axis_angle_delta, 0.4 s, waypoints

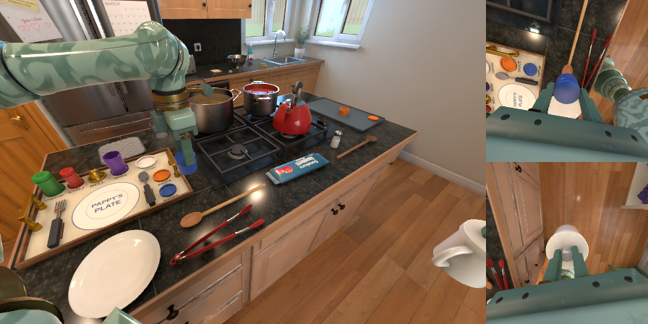R 410 -289 248, 0 -1 -100, -34 -94 1, 20. L 409 291 248, -1 0 -100, -57 -82 1, 47. Base. Head 21 39. Camera 133 32 508, 72 28 -63, 37 -93 0

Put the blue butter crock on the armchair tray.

right position: 0.0 0.0 0.1; rotation: 0.83 0.55 -0.10 0.1; gripper: 0.0
left position: -0.1 0.0 0.0; gripper: 3.7
base: -4.2 2.9 0.0
head: -0.1 0.0
